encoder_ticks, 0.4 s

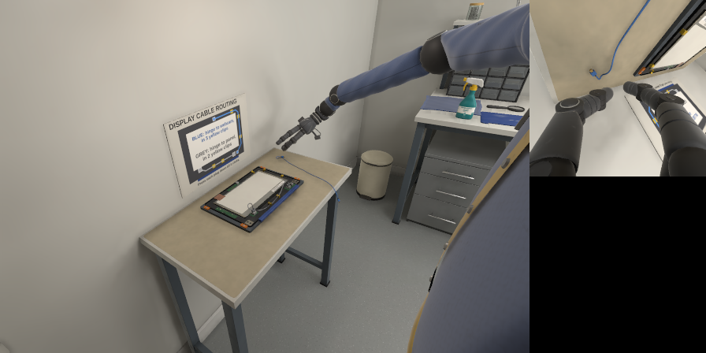R joints 72 55 -103 51 -20 49 3, 955 -583 896, 43 67 -61, -44 74 51, 48, tips 0 -19 180, 15 18 178, -15 84 179. Torso joints 846. Base. Camera 164 330 1468, 61 -59 -52, -72 -70 -5
2863,2671,875,2628,1816,2603,2087,48,0,-19,180,15,18,178,-15,84,179,846,0,0,2048

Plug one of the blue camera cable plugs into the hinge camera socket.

2883,2781,868,2810,1751,2534,2200,48,0,-20,181,15,18,177,-15,84,179,845,0,0,2048
